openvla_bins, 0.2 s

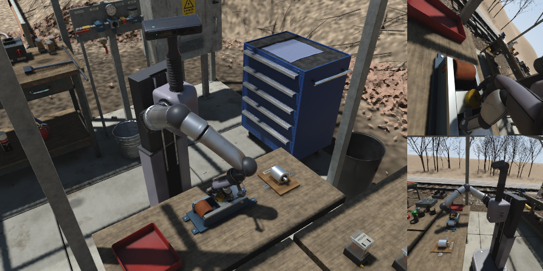R 63 244 1262, 4 80 60, -96 -14 25, 29, tips 13 11 91, 13 67 91, 5 36 62, -8 34 55. Base. Camera 1870, -4 -81 -59

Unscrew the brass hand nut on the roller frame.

128 128 128 128 128 128 91 128 128 128 128 128 128 128 128 128 128 128 128 128 128 128
